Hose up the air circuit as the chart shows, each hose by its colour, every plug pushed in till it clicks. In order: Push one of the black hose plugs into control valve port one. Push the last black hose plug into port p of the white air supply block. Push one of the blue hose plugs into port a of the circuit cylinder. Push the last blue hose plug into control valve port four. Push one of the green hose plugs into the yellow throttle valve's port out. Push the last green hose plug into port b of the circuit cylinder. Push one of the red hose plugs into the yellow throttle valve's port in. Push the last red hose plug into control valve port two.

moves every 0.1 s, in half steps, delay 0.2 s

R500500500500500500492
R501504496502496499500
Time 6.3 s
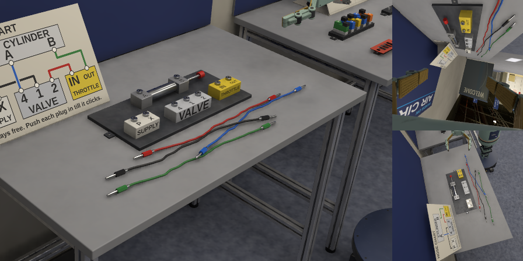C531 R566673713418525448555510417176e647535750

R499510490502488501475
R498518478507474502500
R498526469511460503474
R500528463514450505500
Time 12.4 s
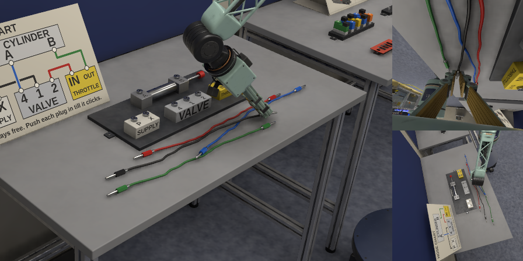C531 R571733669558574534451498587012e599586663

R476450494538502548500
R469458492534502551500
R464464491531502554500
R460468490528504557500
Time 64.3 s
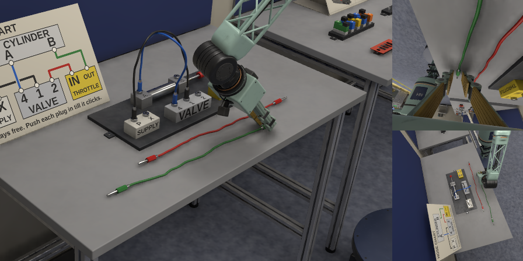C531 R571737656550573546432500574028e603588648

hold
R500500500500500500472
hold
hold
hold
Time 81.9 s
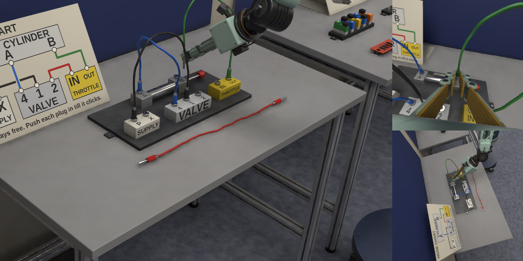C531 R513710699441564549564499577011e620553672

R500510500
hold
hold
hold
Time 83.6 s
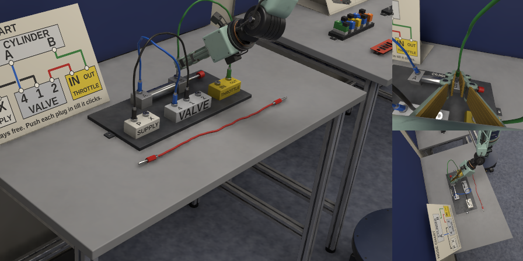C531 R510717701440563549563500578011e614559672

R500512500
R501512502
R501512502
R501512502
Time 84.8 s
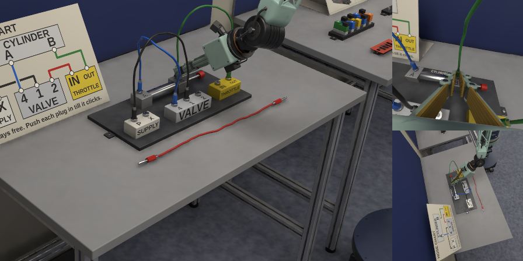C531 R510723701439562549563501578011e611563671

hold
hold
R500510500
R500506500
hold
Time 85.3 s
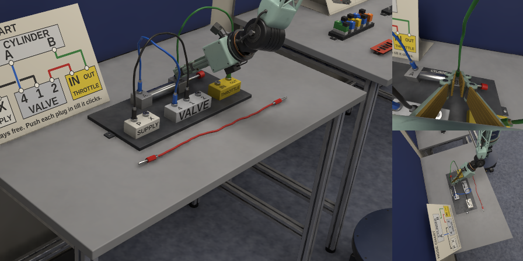C531 R510724701439562549563501578011e610565671

hold
R500502500
R500498500499500498516
hold
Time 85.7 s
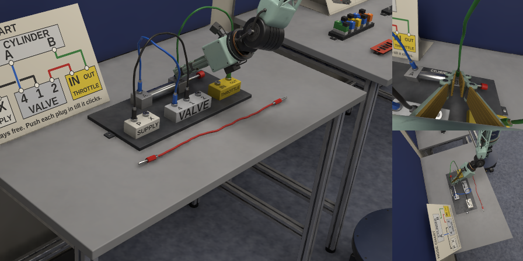C531 R510724701439563549563500578011e610564671

hold
hold
hold
hold
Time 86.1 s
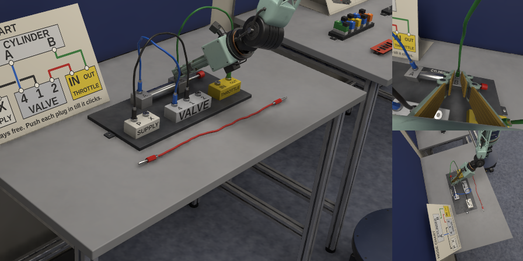C531 R510724701440563549563500578028e611564671

R502498499
R511490493
R522478482502498499500
R543462466507496496500
R558454453512494491500
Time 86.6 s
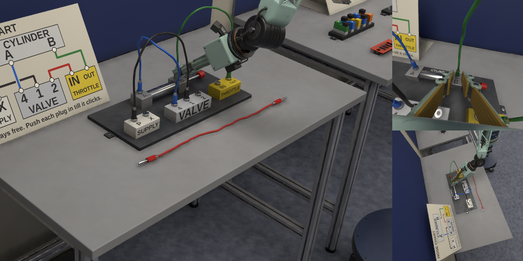C531 R512723700440563549563500578027e611563671

R565456447524490481500
R561466450536484472500
R556474456542484464500
R552476461542484462500
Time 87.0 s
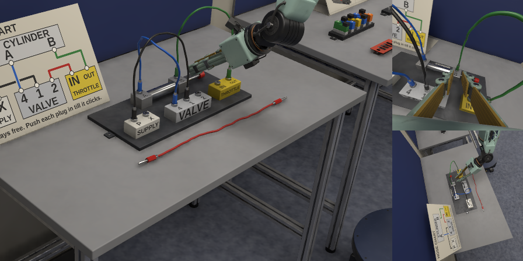C531 R523714690441562552556485581028e620555664

R550480462537486459500
R548484462534488458500
R547486467531490454500
R549488472529490453505
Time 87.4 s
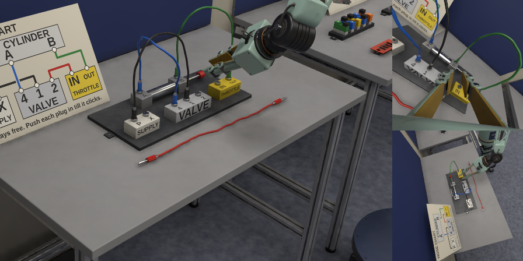C531 R534709682450562561537451579028e626553654

R553490480526490450500
R554492485521492449512
R554496494517494446500
R554498502512494443508
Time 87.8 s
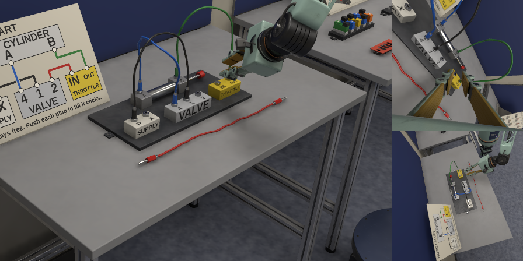C531 R545706677465563569509429569033e629553647

R555502512507496440500
R555504518502498437507
R552508525496498437500
R551510530490500439507
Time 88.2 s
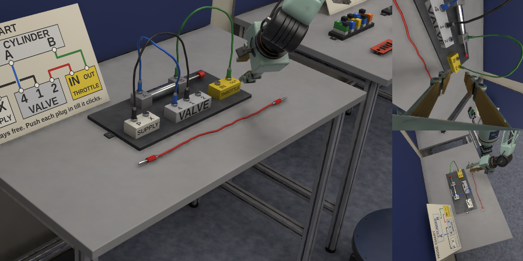C531 R556706678487567573476427564050e629553647

R551512534484500440500
R548516533478500440500
R549520535472502441500
R549524535468502444500
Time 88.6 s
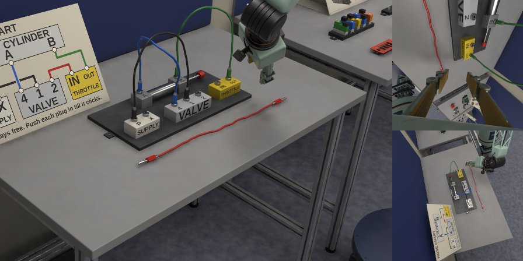C531 R567707683515573567447449568061e624555654

R546534533468502449500
R541540528469504454500
R531542523477504469500
R521536515490502484500
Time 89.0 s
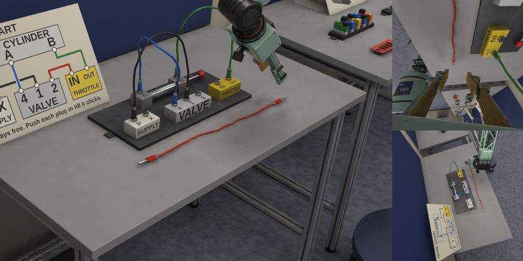C531 R577713690543575551434486574061e616559666

R512522505497502495500
hold
hold
hold
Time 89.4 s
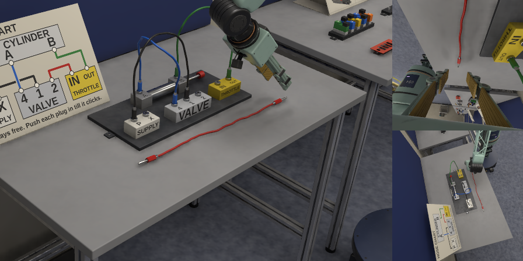C531 R580719692552573545435500576061e609565672

R503510503500498500481
R508524506500498500466
R511542510500496500500
R513554511498494501500
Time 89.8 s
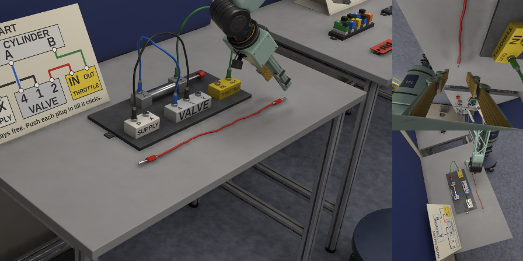C531 R581720693551573545434500575057e609566672

R512556507
R507550504
R501536502
R500526500
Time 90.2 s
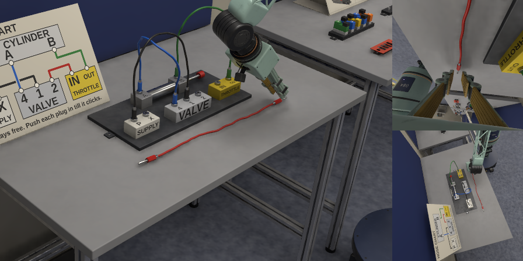C531 R583731695551573546432500574027e606571671

R500516500
R500510500
hold
R500502500
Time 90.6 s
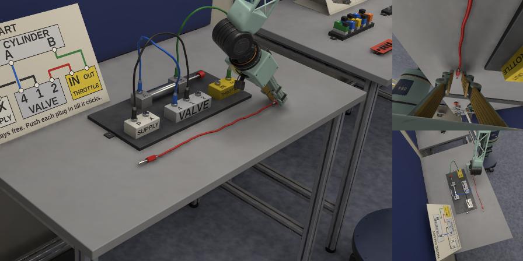C531 R583736695550573546432500574027e603575671

R500500500501500502472
hold
hold
hold
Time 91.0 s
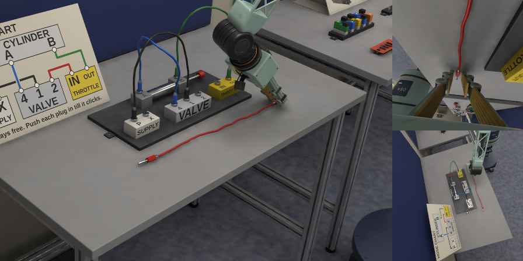C531 R583737695550573546432500574025e603575671

hold
hold
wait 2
R500484500
R500466500502500501500
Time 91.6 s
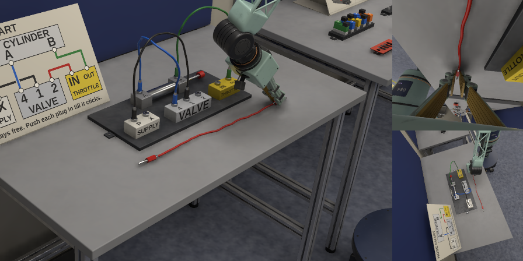C531 R583737695550573546432499574012e603575671

R499452498512502513500
R498450499526504528500
R495452495536504540500
R494456493539504545500
